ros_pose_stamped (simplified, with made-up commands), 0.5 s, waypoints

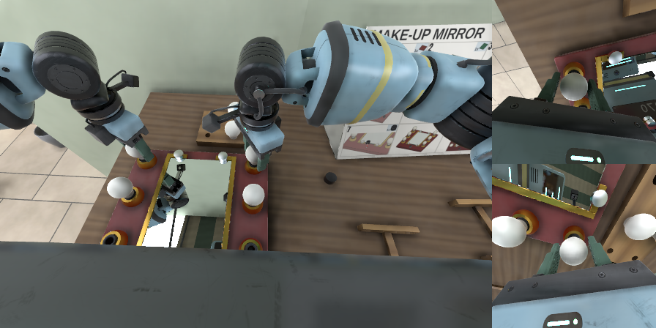R 448 -10 873, 0 0 -100, 87 50 0, 52. L 453 270 875, 0 1 -100, -46 -89 0, 52. Base. Camera 201 3 1238, 52 2 -85, 4 -100 0
right_pose: {position: {x: 0.4481, y: -0.0100, z: 0.8734}, orientation: {x: -0.502, y: -0.865, z: 0.002, w: 0.000}}
right_gripper: {position: 0.0522}
left_pose: {position: {x: 0.4529, y: 0.2702, z: 0.8748}, orientation: {x: -0.972, y: 0.235, z: 0.002, w: 0.002}}
left_gripper: {position: 0.0516}
base: {forward: 0.0000, left: 0.0000, turn_left: 0.000}

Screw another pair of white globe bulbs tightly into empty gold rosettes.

right_pose: {position: {x: 0.4480, y: -0.0101, z: 0.8733}, orientation: {x: 0.062, y: -0.998, z: -0.001, w: 0.002}}
left_pose: {position: {x: 0.4529, y: 0.2699, z: 0.8741}, orientation: {x: -0.939, y: -0.344, z: 0.001, w: 0.000}}
base: {forward: -0.0001, left: 0.0001, turn_left: 0.000}
